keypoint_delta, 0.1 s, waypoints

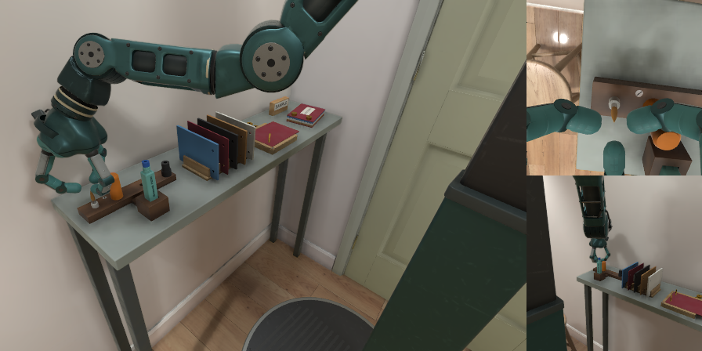R -302 353 443, 0 100 -1, 86 0 50, 24, tips 0 -21 136, 18 10 137, -17 10 136. Base. Camera 412, 4 55 83, 100 -8 0

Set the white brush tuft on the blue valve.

R499513499504500503496500499t500501500i500500499m501500500 B500500500
